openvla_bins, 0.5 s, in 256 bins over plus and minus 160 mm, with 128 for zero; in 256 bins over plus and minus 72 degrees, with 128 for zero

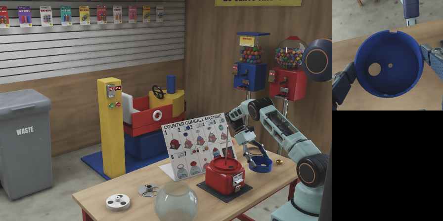R 496 269 1676, 47 84 -26, -73 21 -65, 118. Base. Camera 1604, 0 -95 -31

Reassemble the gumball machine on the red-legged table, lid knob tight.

127 106 121 128 128 128 203 128 128 128
